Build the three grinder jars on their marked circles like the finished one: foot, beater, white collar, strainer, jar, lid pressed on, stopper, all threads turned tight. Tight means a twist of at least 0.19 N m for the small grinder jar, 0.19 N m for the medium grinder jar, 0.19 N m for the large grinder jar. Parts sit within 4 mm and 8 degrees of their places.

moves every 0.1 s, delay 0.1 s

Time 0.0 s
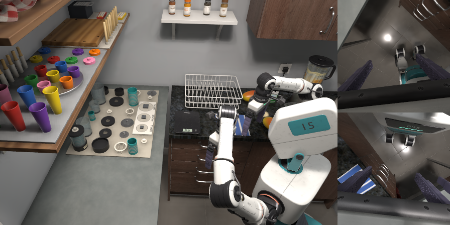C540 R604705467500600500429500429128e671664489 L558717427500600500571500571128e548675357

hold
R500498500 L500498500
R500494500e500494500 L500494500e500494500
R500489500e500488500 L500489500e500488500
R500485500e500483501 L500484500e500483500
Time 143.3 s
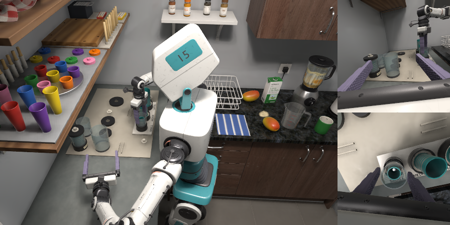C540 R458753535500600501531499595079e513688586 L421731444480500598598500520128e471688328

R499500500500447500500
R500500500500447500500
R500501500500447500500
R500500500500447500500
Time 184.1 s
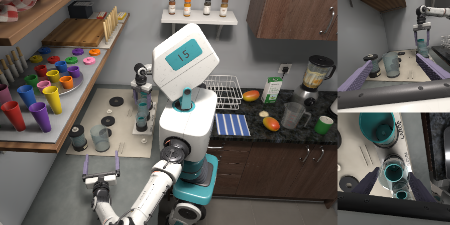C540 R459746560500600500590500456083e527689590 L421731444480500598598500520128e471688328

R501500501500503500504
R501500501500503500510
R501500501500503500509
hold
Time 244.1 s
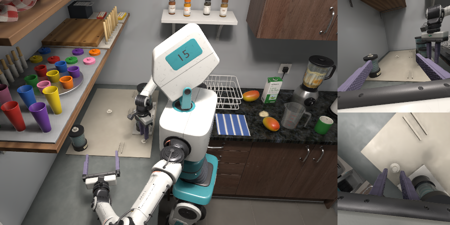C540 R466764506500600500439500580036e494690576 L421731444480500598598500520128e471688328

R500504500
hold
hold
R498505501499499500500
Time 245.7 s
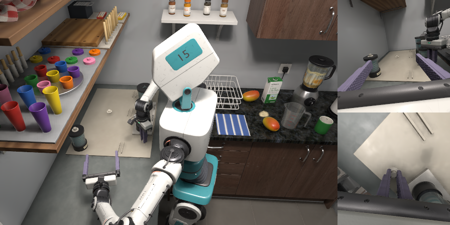C540 R464772507500600499439500580016e494695575 L421731444480500598598500520128e471688328

R500485500
R500469501
R500458504e502476503 L500500500
R499451507e504471505
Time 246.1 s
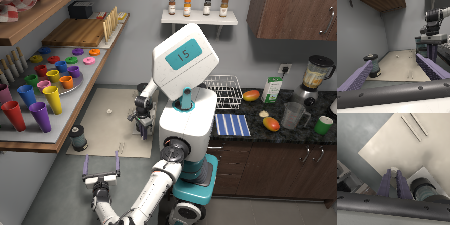C540 R465763507500600499439500580016e495692576 L421731444480500598598500520128e471688328

R497449513
R496452521
R494459531
R492468538
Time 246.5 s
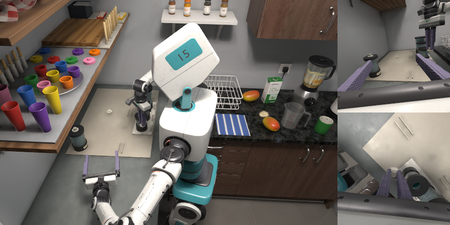C540 R463741514499600499439500579016e499680579 L421731444480500598598500520128e471688328

R492479542
R492490541
R494504530500500500500
R496515517
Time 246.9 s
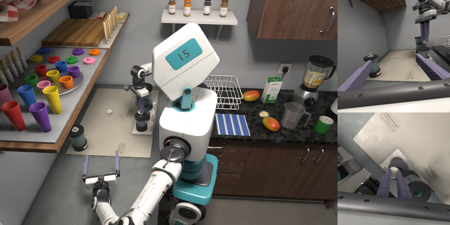C540 R459734532500600499439501580016e511678585 L421731444480500598598500520128e471688328

R498515507
R499510502
hold
hold
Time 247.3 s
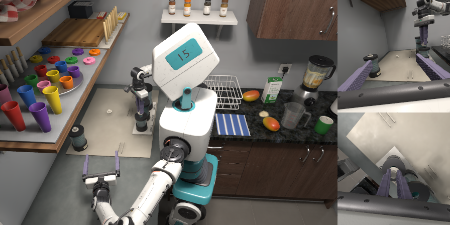C540 R458739535500600499439501579016e513680586 L421731444480500598598500520128e471687328

hold
R500504499
R500508499
R500509499
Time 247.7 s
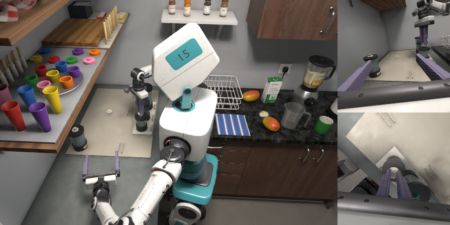C540 R458740535500600499439501580016e513681586 L421731444480500598598500520128e471687328

R500508500
R500509500
R500510500
R500510500
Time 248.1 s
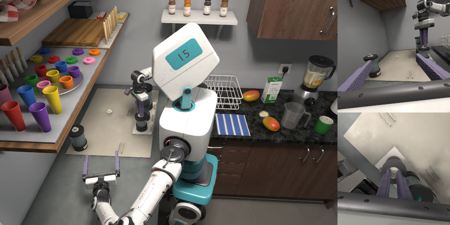C540 R458744535500600499439501580016e513682586 L421731444480500598598500520128e471687328

R501512500
R501515500
R501517500e500502499
hold
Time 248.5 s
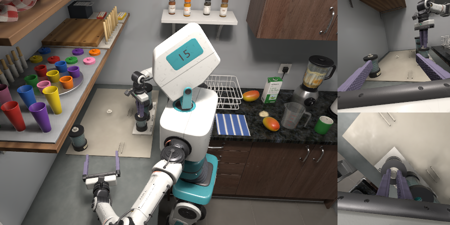C540 R458745535499600500439500580017e513683586 L421731443480500598598500520128e471687328

R501517500
hold
hold
R501509500499500499510
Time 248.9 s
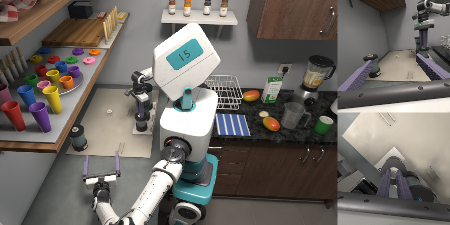C540 R458745535499600500439500580017e513682586 L421731443480500598598500520128e471687328

R501502500499500499509
R501501500
hold
hold
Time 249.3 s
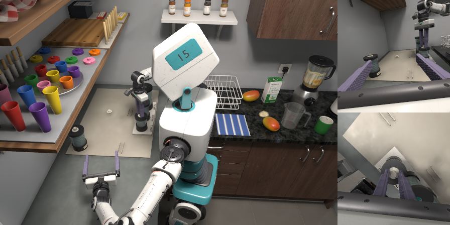C540 R458745535500600499439501580026e513682586 L421731444480500598598500520128e471688328

hold
hold
hold
R500489500
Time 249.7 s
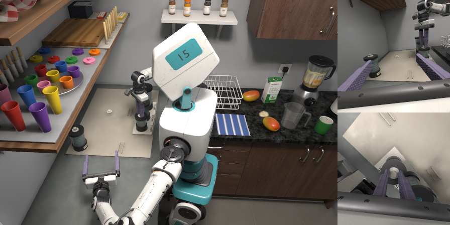C540 R458745535499600499439500580026e514682586 L421731444480500598598500520128e471688328

R498479501500502500500
R488480508500505501500
R477488516499509501510
R467499523499513501500
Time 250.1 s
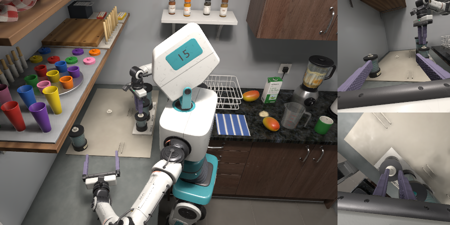C540 R455737537499600499444500583026e513680586 L421731444480500598598500520128e471688328

R462508526499515502500
R460514527500515503500
R461517528500515503500
R461519527500516503500e485504493
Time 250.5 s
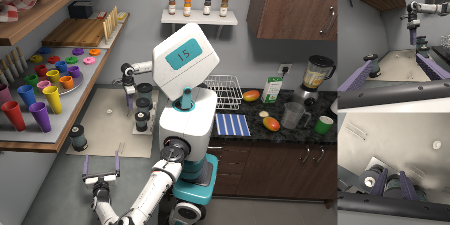C540 R438741548496600498464501593036e508681584 L421731444480500598598500520128e471688328

R461520527500515503500
R461520527500515504500
R461521527501515504500
R461522527501515503500
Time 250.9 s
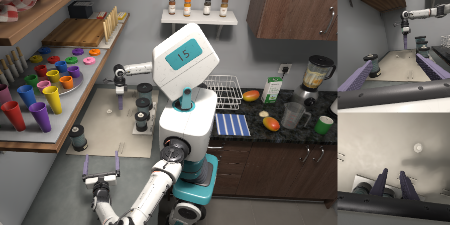C540 R421750560492600498487501599036e500684580 L421731444480500598598500520128e471688328

R462522527501515503500
R464522526501515503500
R466522524501513503500
R473521519501510503500
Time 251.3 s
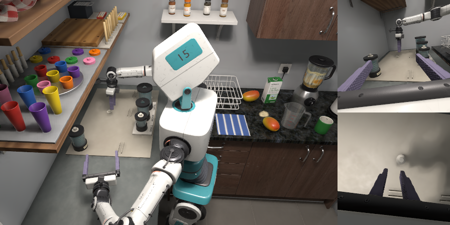C540 R404759571489599500509501600036e488688571 L421731444480500598598500520128e471688328

R481517513502508502500
R490510507
R496503502501501501500
hold
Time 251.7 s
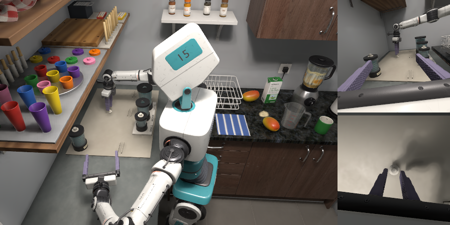C540 R397765576487599503519500598036e480692562 L421731444480500598598500520128e471688328

R500500500
hold
hold
R499506500500501501500
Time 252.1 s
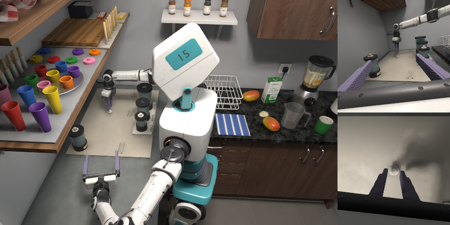C540 R397765576487599503519500598036e480692563 L421731444480500598598500520128e471688328

R497512501500502501500
R498514501
R499513500
R500509500
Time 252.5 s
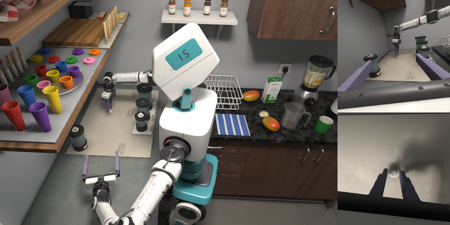C540 R397770576486599503520500598036e480694562 L421731444480500598598500520128e471688328

R500505500500500500476
R500503500500499500500
R500501500500498500500
hold
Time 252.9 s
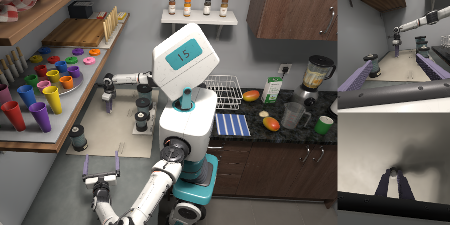C540 R397772576486599503519500598017e479695561 L421731444480500598598500520128e471688328

R500500500
hold
R500500500500499500495
hold
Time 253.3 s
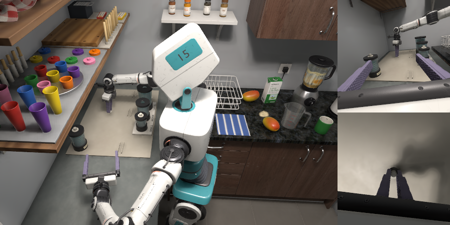C540 R397772576486599503519500598017e479695561 L421731444480500598598500520128e471688328

hold
R500487500
R502472499
R506460498
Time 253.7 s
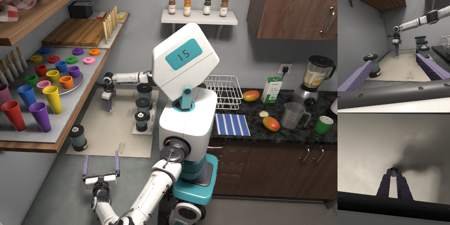C540 R397768576486599503518500598017e480694561 L421731444480500598598500520128e471688328

R512455497
R519455495
R526458493
R533462492
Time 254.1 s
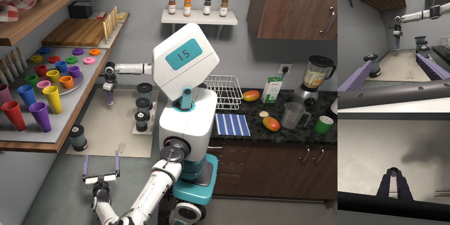C540 R403749575485599503518499598017e487685570 L421731444480500598598500520128e471688328

R537467490
R541473489
R544478488
R546481488e538492517
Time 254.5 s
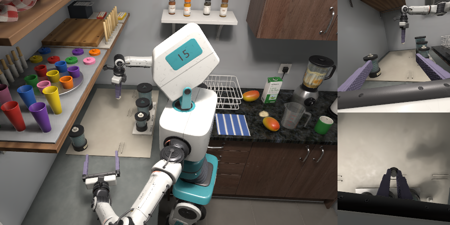C540 R420735570485599504518499598017e501680581 L421731444480500598598500520128e471688328

R547484487
R548487487
R547489487
R546492487
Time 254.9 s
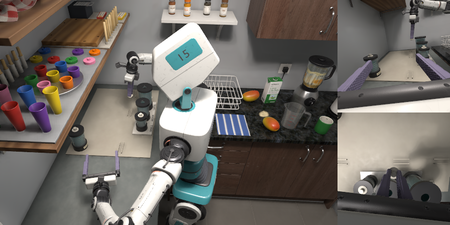C540 R441728565485599504518499598017e518677588 L421731444480500598598500520128e471688328

R544497488
R532506491
R520513494
R509513498
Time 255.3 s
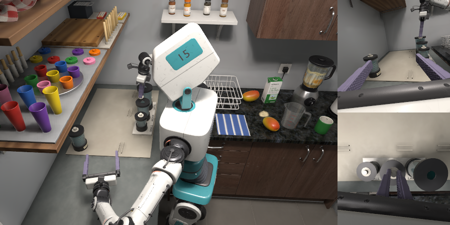C540 R458728561485599503518499598017e532679590 L421731444480500598598500520128e471688328

R502509499
R500504500
hold
hold
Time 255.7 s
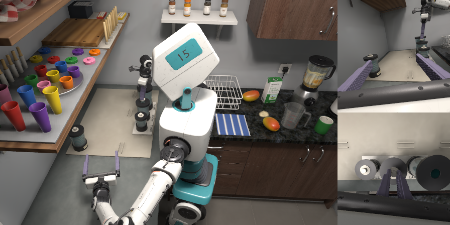C540 R459731561486599503518500598017e535680591 L421731444480500598598500520128e471688328

hold
R500504500
R500508500
R500509500
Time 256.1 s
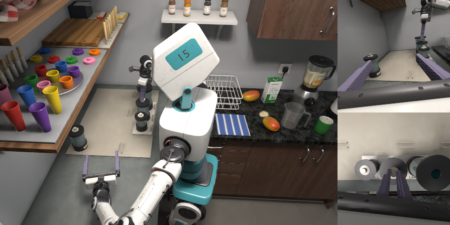C540 R459733561486599503518500598017e535680591 L421731444480500598598500520128e471688328

R500508500
R500508500
R500510500
R500511500
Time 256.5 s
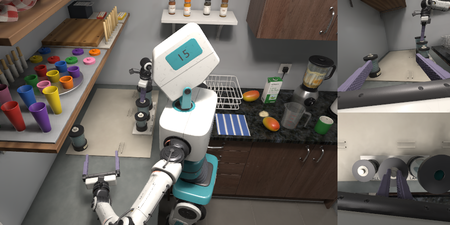C540 R459736561486599503518500598017e535681591 L421731444480500598598500520128e471688328

R500513500
R501515500
R501517500
R501518500
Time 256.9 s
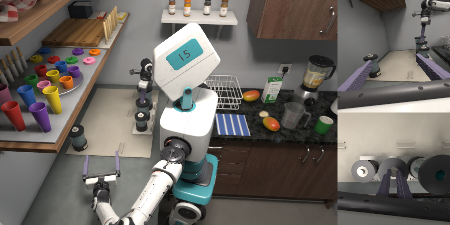C540 R459737561484599503518499598017e536682591 L421731443480500598598500520128e471687328

hold
hold
R501509500499500499510
R501502500499500499509
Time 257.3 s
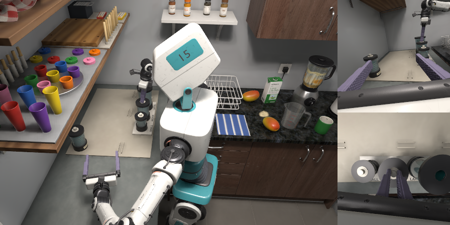C540 R459737561484599503518499598017e536682591 L421731443480500598598500520128e471687328

R500501500
hold
hold
hold
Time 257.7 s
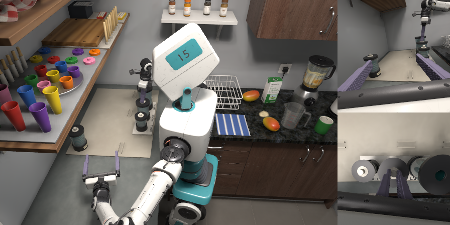C540 R459737561485599503518500598017e536682591 L421731444480500598598500520128e471688328

hold
R500501500
hold
hold
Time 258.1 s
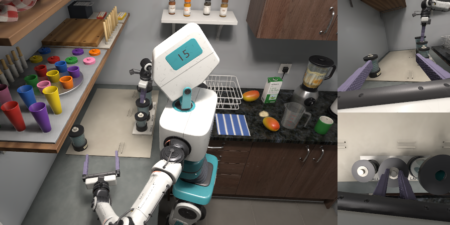C540 R459737561485599503518500598026e536682591 L421731444480500598598500520128e471688328

R501488500
R503476501e499492499
R511474505500497499500e508492500
R522481510500493499510
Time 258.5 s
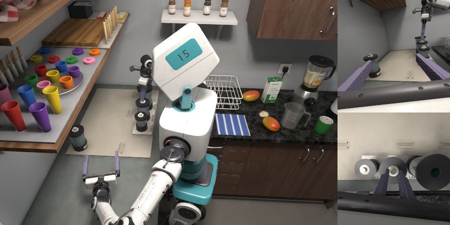C540 R460730561485599503517500598026e536680591 L421731444480500598598500520128e471688328

R534494516500490499500
R541506520500489498500
R538515526500488498500
R530521531500488499500
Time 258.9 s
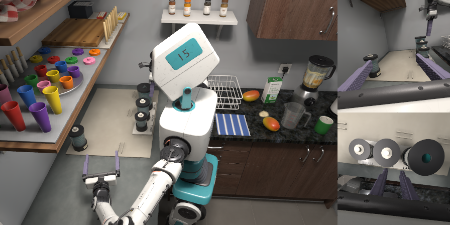C540 R475729569487599501502500600036e551681590 L421731444480500598598500520128e471687328

R521526536500488499500
R512527539500488499500
R504528541500487499500
R498528541501487500500
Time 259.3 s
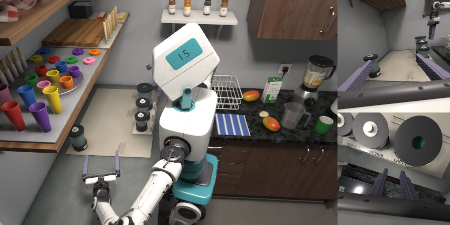C540 R483740585488599497483501599036e565684587 L421731444480500598598500520128e471687328

R495527541501487500500
R491527541501486501500
R487527540500485501500
R483525538500485501500
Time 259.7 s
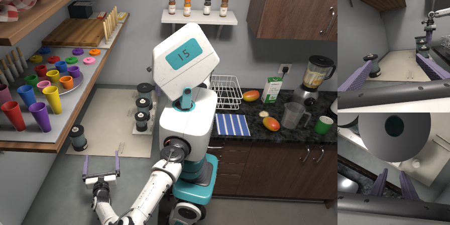C540 R480753604489599495463501593036e562684588 L421731444480500598598500520128e471687328

R476521534501485501500
R471518528501485502500
R474517519500488501500e465502504
R481515512500492501500e473501502
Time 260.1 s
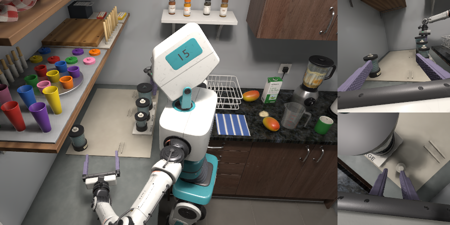C540 R470762618489599491443501582036e547686591 L421731444480500598598500520128e471687328

R489508506
R496502501
hold
hold
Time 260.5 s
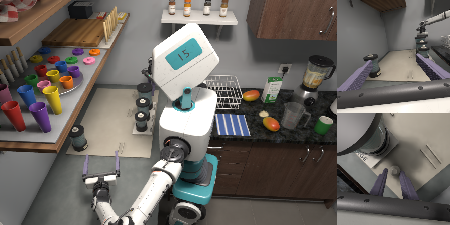C540 R466765620489599491439500579036e539686591 L421731444480500598598500520128e471687328

R497505501501501500500
R496511501
R497514500501501500500
R499513500
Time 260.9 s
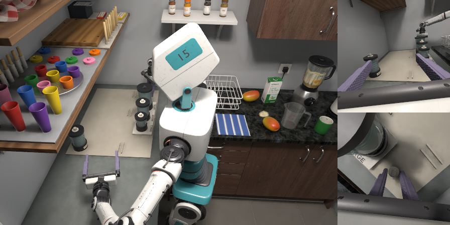C540 R465768620489599492440500580036e538687591 L421731444480500598598500520128e471687328

R500509500
R500505500500500500476
R500503500500499500500
R500501500500498500500
